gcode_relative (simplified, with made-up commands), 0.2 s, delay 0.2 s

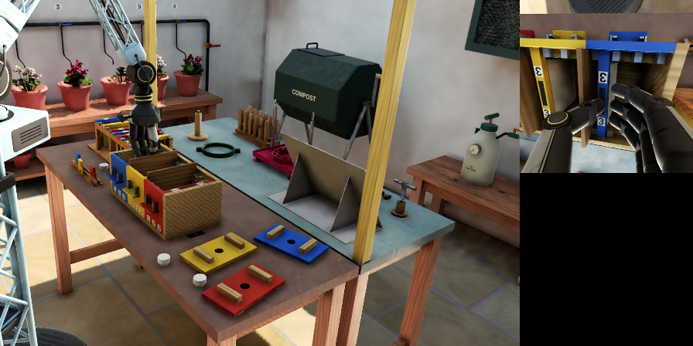R 549 -226 170, -9 -11 -99, 60 79 -14, 8, tips 0 -14 174, 30 17 178, 0 17 178, -30 16 178. Base. Camera -968 -969 832, 90 20 -40, 25 -97 7

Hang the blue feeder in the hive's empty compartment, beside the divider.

G91 G1 X0.0 Y-0.2 Z11.9 A0.0 B0.0 C0.0 S19.7
M100 (thumb) 0.0 -0.9 0.5
